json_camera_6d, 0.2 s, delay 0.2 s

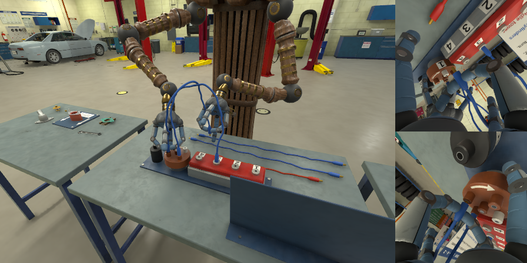R -131 83 801, 2 98 -19, 100 -1 4, 10, tips 0 -15 162, 116 0 177, -2 15 160, -116 0 177. L 54 2 849, -29 91 -28, 92 18 -35, 10, tips 0 14 161, 116 0 177, 0 -15 161, -115 1 177. Base. Camera 592, -2 -86 -51
{"right": {"position": [-0.131, 0.083, 0.801], "rotation": [-0.042, 0.186, 0.982, 0.999, -0.008, 0.044], "gripper": 0.010, "thumb": [0.000, -0.015, 0.162], "index": [0.116, 0.000, 0.177], "middle": [-0.002, 0.015, 0.160], "ring": [-0.116, 0.000, 0.177]}, "left": {"position": [0.054, 0.002, 0.849], "rotation": [0.268, 0.360, 0.894, 0.918, 0.185, -0.350], "gripper": 0.010, "thumb": [0.000, 0.014, 0.161], "index": [0.116, 0.000, 0.177], "middle": [0.000, -0.015, 0.161], "ring": [-0.115, 0.001, 0.177]}, "base": [0.000, 0.000, 0.000]}

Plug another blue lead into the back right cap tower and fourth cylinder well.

{"right": {"position": [-0.130, 0.096, 0.812], "rotation": [-0.039, 0.182, 0.982, 0.999, -0.011, 0.042], "gripper": 0.000, "thumb": [0.000, 0.005, 0.146], "index": [0.116, 0.000, 0.177], "middle": [0.000, -0.012, 0.137], "ring": [-0.116, 0.000, 0.177]}, "left": {"position": [0.054, 0.001, 0.849], "rotation": [0.269, 0.360, 0.893, 0.918, 0.184, -0.351], "gripper": 0.000, "thumb": [0.000, 0.001, 0.151], "index": [0.116, 0.000, 0.176], "middle": [0.000, 0.007, 0.143], "ring": [-0.115, 0.000, 0.177]}, "base": [0.000, 0.000, 0.000]}
